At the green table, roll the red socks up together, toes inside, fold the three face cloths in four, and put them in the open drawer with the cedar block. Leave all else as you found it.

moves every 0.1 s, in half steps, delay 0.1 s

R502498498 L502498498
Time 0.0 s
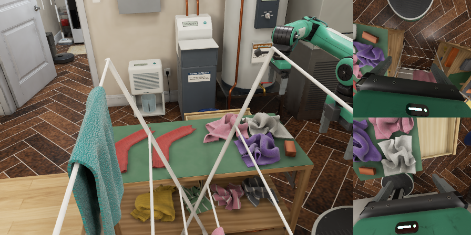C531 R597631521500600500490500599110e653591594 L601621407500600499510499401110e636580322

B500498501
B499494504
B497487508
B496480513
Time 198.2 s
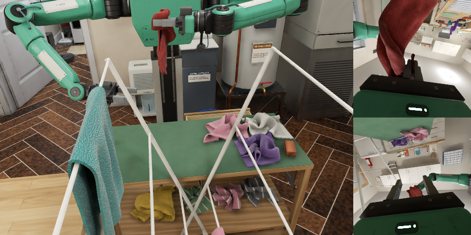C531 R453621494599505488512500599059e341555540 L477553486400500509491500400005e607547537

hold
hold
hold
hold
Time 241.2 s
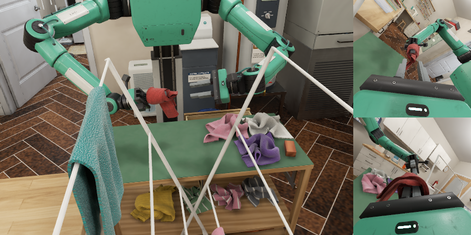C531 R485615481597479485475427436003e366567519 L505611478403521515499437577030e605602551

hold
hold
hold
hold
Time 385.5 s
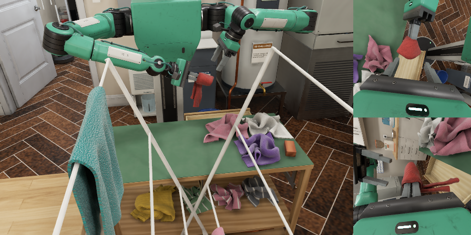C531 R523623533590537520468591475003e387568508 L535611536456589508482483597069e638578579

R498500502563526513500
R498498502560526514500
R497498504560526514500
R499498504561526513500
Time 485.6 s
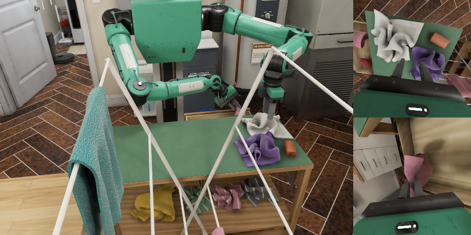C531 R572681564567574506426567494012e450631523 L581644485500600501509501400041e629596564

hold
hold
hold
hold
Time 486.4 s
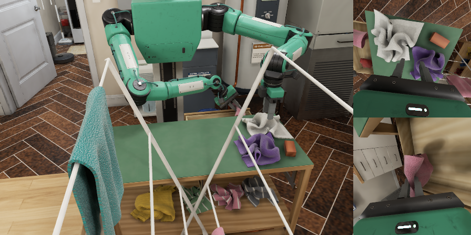C531 R572682562567574505427568494012e449631523 L581644485500600501509501400041e629596564

R499502473501500496500e492488490
R497504477
R494506480499498496500
R493506484
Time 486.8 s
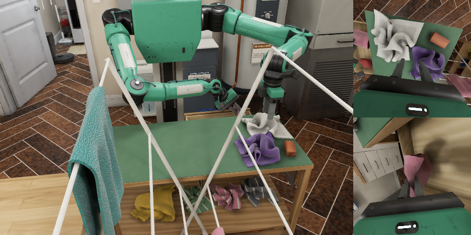C531 R572683556569572506428569494012e447629521 L581644485500600501509501400041e629596564

R493506486
R488508489
R484510490
R479510494
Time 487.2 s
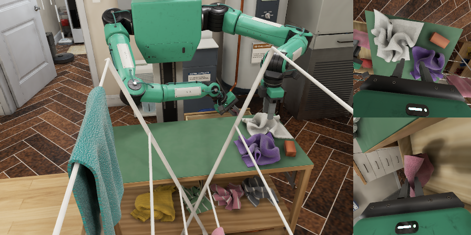C531 R570685553570572506429570493012e444630521 L581644485500600501509501400041e629596564

R476508495
R476508497500500500500
R476508497
R474508497500500502500e485496493
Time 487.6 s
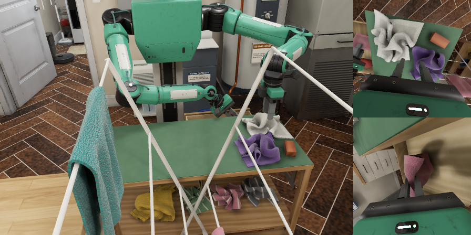C531 R566687552569572506429570493012e439631520 L581644485500600501509501400041e629596564

R474508499e486492491
R474508499499500504500e485494493
R472508498499500504500
R474508499499500504500
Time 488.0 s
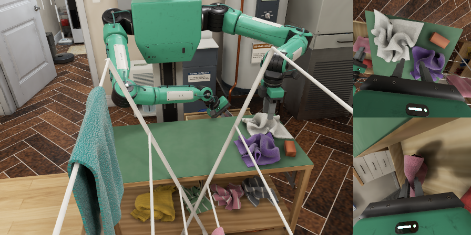C531 R560690551568574505427568493012e436630519 L581644485500600501509501400041e629596564

R473510501499500504500
R473512501499500506500
R474514499501500506500
R474514499501500506500
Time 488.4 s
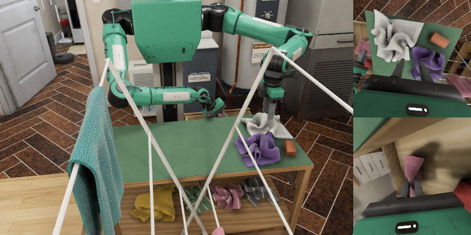C531 R555692550565576505424565493012e432630518 L581644485500600501509501400041e629596564

R476514499499500506500e495492495
R484508501499500506500
R494502501
hold
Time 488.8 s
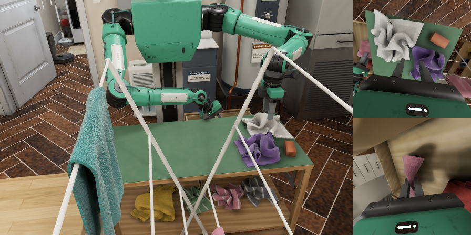C531 R551695550562579505422562493012e431629518 L581644485500600501509501400041e629596564

hold
hold
hold
R489504502499500504500
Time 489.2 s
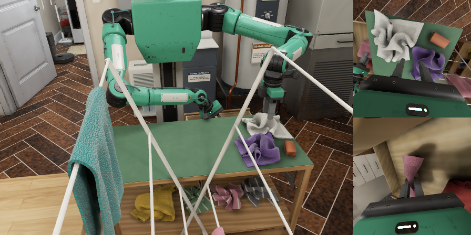C531 R551695550562579505422562493012e432629518 L581644485500600501509501400041e629596564

R482512500498500510500
R480514500498500512500
R482512500498500512500
R482514498500500512500
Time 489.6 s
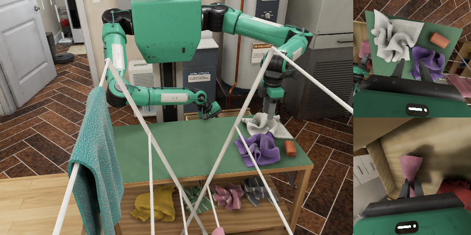C531 R547698550556583504417556493012e432628517 L581644485500600501509501400041e629596564

R482514498499500514500
R484512499497498514500
R485512501497498514500e517486495
R485514501499500514500e519488496
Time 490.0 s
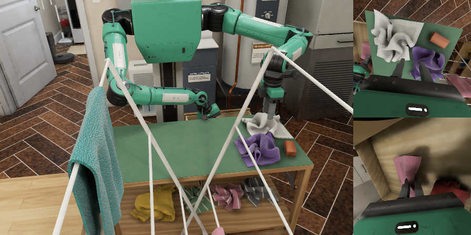C531 R544701549547588503412547492012e434626516 L581644485500600501509501400041e629596564

R485514501499500514500e519490498
R488514500499500514500e521490498
R488514500499500516500e522490501
R488514500499500516500e524492501
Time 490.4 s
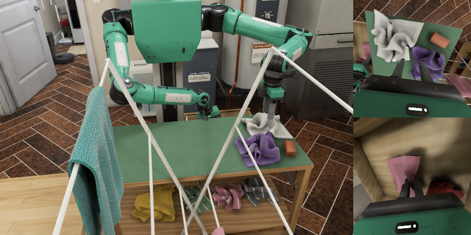C531 R542705549537593503408538492012e438624516 L581644485501600501509501400041e629596564

R489512502497500514500e522492501
R494508501498500510500
hold
R498498502
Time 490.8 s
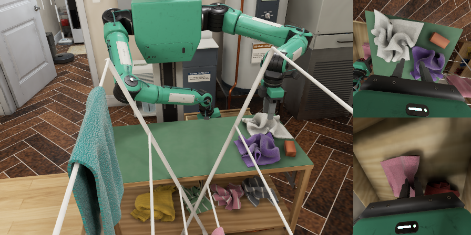C531 R541707549531595502405531492012e442623516 L581644485500600501509501400041e629596564

hold
R498498502500500500510
hold
R498498502500500500503
R496496501500500502500
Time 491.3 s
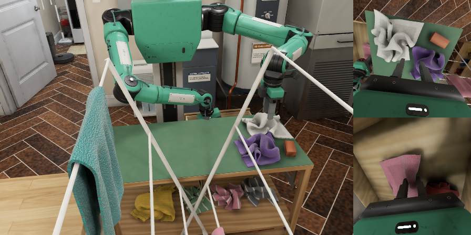C531 R541707549531595503405531492023e441623516 L581644485500600501509501400041e629596564

R496496501500500502503
R498494502500500502500
R496494501500500502506
R496492499500500502500
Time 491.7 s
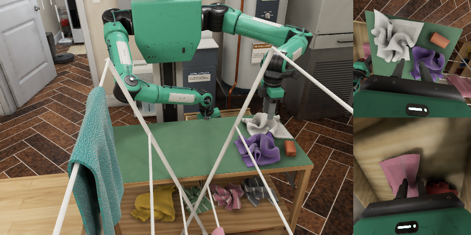C531 R540706549530596502405530492031e442623516 L581644485500600501509501400041e629596564

R496492499500500502506
R496490499499500504500
R496488499499500504504
R498486502
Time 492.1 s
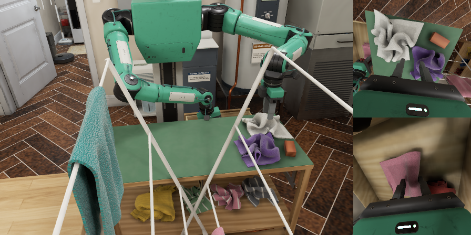C531 R540705549527596502404527492041e442621515 L581644485500600501509501400041e629596564

R498486502500500502503
R496482501
R496478501500500502503
R493472503
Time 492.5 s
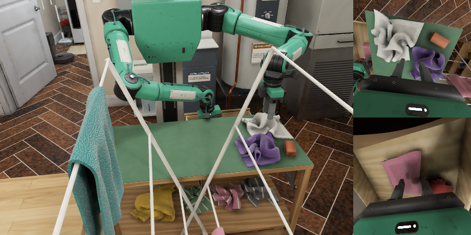C531 R539702549526597502404526492047e442619514 L581644485500600501509501400041e629596564

R495468503500500502500
R495464503e502476490
R495460503e502472488
R494456501
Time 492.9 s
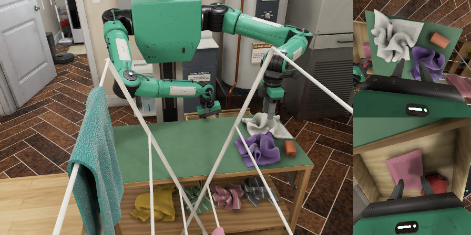C531 R538694549525597502403525492047e442614512 L581644485500600501509501400041e629596564

R494452501
R494446501
R494442501
R496436501e499460487
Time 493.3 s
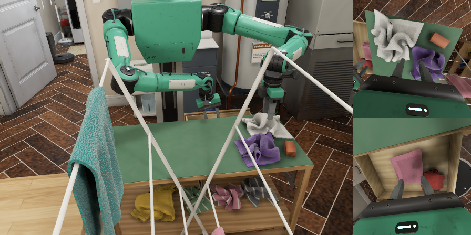C531 R537684549525597502404525492047e441609510 L581644485500600501509501400041e629596564

R496432501
R493424503
R491428502
R496456501
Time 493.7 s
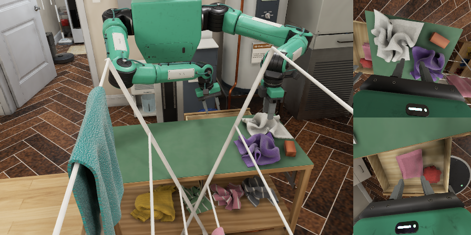C531 R536668549525597502404525492047e440600507 L581644485500600501509501400041e629596564

R500486502
hold
R498498502
R496496499498498500500
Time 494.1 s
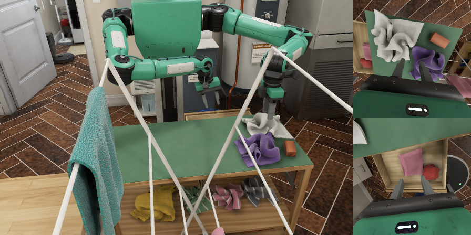C531 R536665549525597502403525492047e440599507 L581644485500600501509501400041e629596564

R496482491496492501500
R493468482494484501500
R495462476494480501500
R495462474492478500500
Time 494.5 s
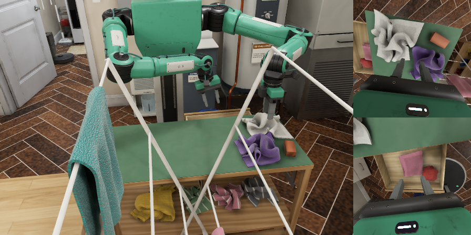C531 R536661546524597501404524483047e439594506 L581644485500600501509501400041e629596564

R495464473492478500500e489460492
R497466473492478500500
R498470471491478502500
R498472469493478503500
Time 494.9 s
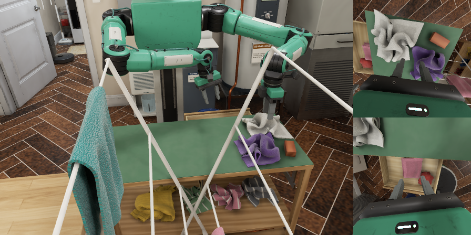C531 R535653540524597499409522466047e437586504 L581644485500600501509501400041e629596564

R499476467493478503500
R499480467491478502497
R499484465491478502500
R501488465491476502500
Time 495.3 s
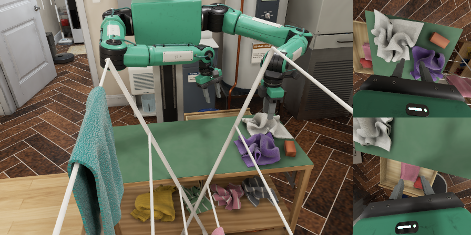C531 R536649532523597497416518449044e435582504 L581644485500600501509501400041e629596564

R501492464491476502500
R502496460491476502500
R505498454491474502500
R508498451491472504497
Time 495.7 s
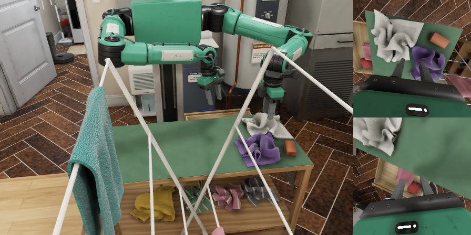C531 R536647523522597495426513434044e435580504 L581644485500600501509501400041e629596564

R509498447491472504500e510488500
R510498443491470504500 Le498498498
R512498441491470506500
R514500442491470506500 L498498502
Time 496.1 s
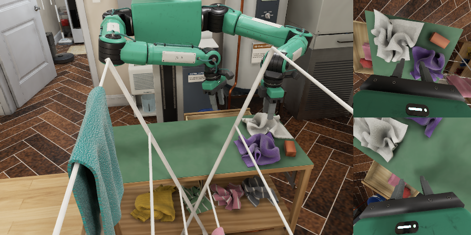C531 R539647511520598493443506418044e437577504 L581644485500600501509501400041e629595564

R514500442491470504500 L500506500502500502500
R514498442491472504500 L500512498504500503500
R514498444493472507500 L500516498504500503500
R514500450493474507500 L502516498504500503500
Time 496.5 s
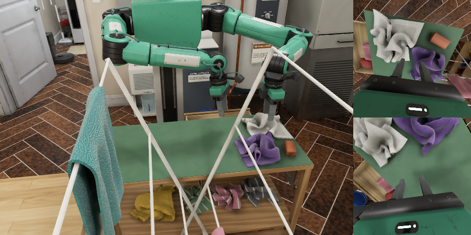C531 R543648497518598491462498407041e441578505 L581646485499600502508502400041e628596564

R513500456493476505500 L502516498505500503500
R510500461493476503497 L500516498505500503497
R509500467495478503500 L500514498504500503500
R508502473495480503500 L500514498504500503500
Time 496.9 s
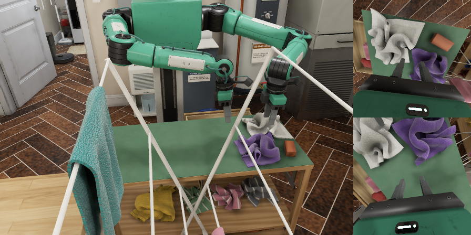C531 R546648488516598489480493402038e445580506 L582650484497600506509506401038e627598563

R507506477495482503500 L503514496504500503500
R506510479495484503500 L503516496504500503500
R506516479495486503500 L502516498505500503500
R506520481496486501500e519510506 L500516500505500503500
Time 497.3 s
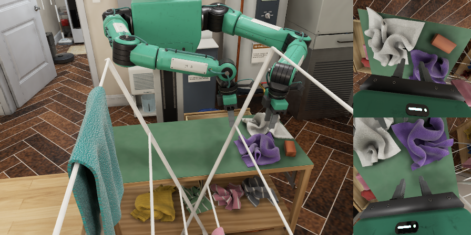C531 R548651482515598488494489401038e449582507 L583654483494599509508510401038e626600562

R505522485498486502500 L500514498504500503500
R504522489498488502500 L500514498504500503500
R504526493498488502500 L502514498504500503500
R502524492498490502500 L502514498504500503500
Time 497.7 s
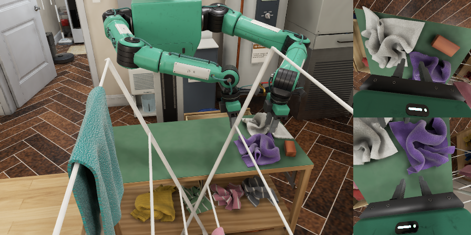C531 R549656479515598488504487401038e452584508 L583658482492599513508514401038e625601561

R500514498 L500508498
R500504502498498500500
L497496504500500500500
L497496504
